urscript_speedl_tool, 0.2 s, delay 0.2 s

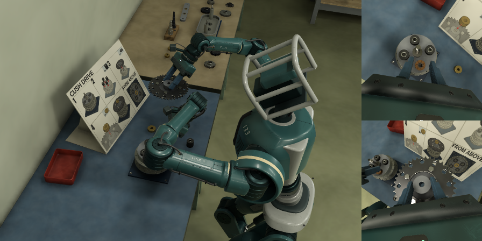R 8 1098 1429, -56 78 -27, -44 -1 90, 43. L -10 1178 1184, -57 81 -10, -16 2 99, 41. Base. Camera 2168, 3 67 74, 100 -5 0

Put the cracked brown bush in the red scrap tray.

speedl(in_tool([0.000, 0.000, 0.000, 0.00, 0.00, 0.00]), a=5) # right
rq_move(178) # right
speedl(in_tool([-0.036, 0.002, 0.047, 0.00, 0.00, 0.00]), a=5) # left
rq_move(160) # left
set_base([0.000, 0.000, 0.00])
